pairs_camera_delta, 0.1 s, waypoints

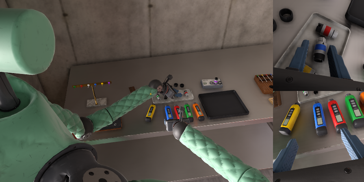R 201 156 1273, -3 -12 99, 100 -9 2, 79. L 277 15 1566, 77 20 60, 39 59 -71, 35. Camera 1085, -6 -75 -66

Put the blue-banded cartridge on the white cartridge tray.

R: position x=+1 y=+0 z=+0 rotation rx=+0.2 ry=+0.1 rz=-0.1 | L: position x=-13 y=-14 z=-20 rotation rx=-0.1 ry=+0.0 rz=+0.0
